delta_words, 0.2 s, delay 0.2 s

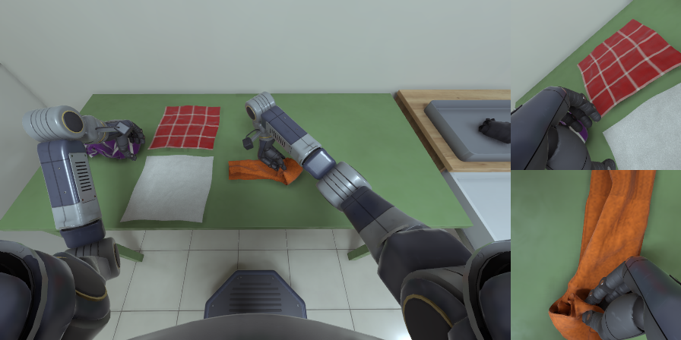R 92 578 397, 70 61 -37, -54 79 29, 0, tips 16 37 124, 22 53 126, 3 50 126, -13 49 122, -28 51 110. L -374 480 402, 0 100 0, 0 0 -100, 52, tips 15 -14 124, 21 -80 125, 4 -80 125, -13 -81 122, -27 -83 109. Base. Head 0 56. Camera 1411, 0 83 56, 100 0 0

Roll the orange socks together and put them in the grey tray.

R left 5 up 8 away 2 tipaway 1 tipleft 3 open 31t498486500i499517499m502520499r500519500l501519500 L right 0 open 1t500500500i500499499m500500499r500500500l500500500
